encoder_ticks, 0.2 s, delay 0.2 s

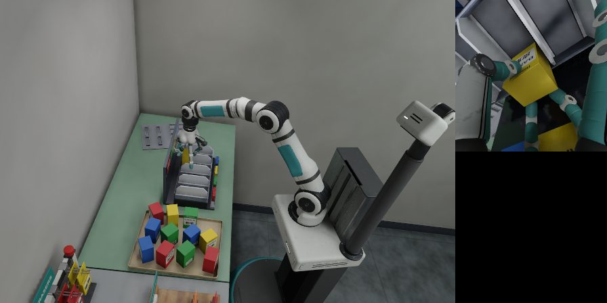R joints 44 38 80 1 62 -32, 516 -431 151, 2 0 -100, 98 -21 2, 52, tips 0 -34 147, 102 -33 138, 20 27 146, -19 28 146, -102 -33 138. Torso joints 683. Base. Camera 654 774 1228, -21 -73 -65, -98 16 13
2546,2476,2957,2059,2750,1680,52,0,-34,147,102,-33,138,20,27,146,-19,28,146,-102,-33,138,683,0,0,2048

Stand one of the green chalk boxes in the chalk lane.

2545,2456,2951,2059,2776,1682,58,0,-37,147,109,-35,133,22,30,146,-22,30,146,-109,-35,133,683,0,0,2048
